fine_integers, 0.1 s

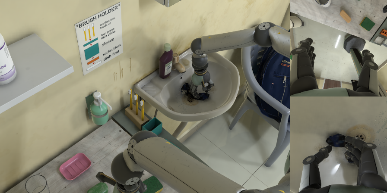R 570 -375 9, -14 -12 -98, 74 65 -18, 34, tips 0 -27 145, 23 25 146, 0 25 147, -23 25 146. L 460 446 338, 0 0 -100, 0 -100 0, 126, tips 0 76 145, 23 -74 147, 0 -74 147, -23 -74 147. Base. Camera 233 755 1259, 34 -57 -75, -85 -53 1
56967,-37491,920,-12585,-27839,2588,3394,0,-2666,14461,2303,2495,14642,0,2498,14672,-2303,2509,14641,45987,44631,33833,31400,-1,-33,12610,0,7574,14486,2303,-7408,14653,0,-7408,14653,-2303,-7408,14653,0,0,0

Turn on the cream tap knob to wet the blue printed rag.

56920,-37458,636,-12586,-27839,2589,3384,0,-2645,14462,2303,2543,14635,0,2543,14673,-2303,2497,14624,46002,44637,33824,31407,-1,-20,12610,0,7574,14486,2303,-7410,14652,0,-7410,14652,-2303,-7410,14652,3,3,4
